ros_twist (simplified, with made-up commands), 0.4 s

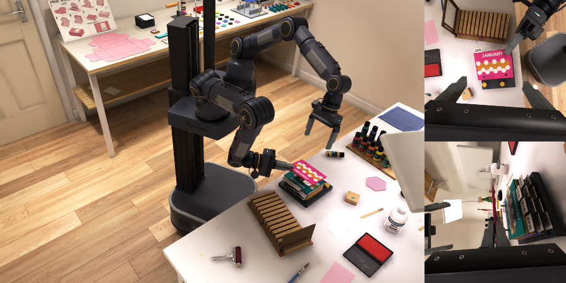R 464 -239 869, 94 32 -13, -8 -16 -98, 3. L 536 -174 997, -7 -33 -94, -80 59 -14, 110. Base. Camera 623 -1262 1826, -35 69 -64, 89 45 0

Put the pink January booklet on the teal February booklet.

right_twist: {linear: {x: 0.000, y: 0.000, z: -0.052}, angular: {x: 0.00, y: 0.00, z: 0.00}}
right_gripper: {position: 0.000}
left_twist: {linear: {x: 0.000, y: 0.000, z: 0.000}, angular: {x: 0.00, y: 0.00, z: 0.00}}
left_gripper: {position: 0.110}
cmd_vel: {linear: {x: 0.000, y: 0.000}, angular: {z: 0.000}}
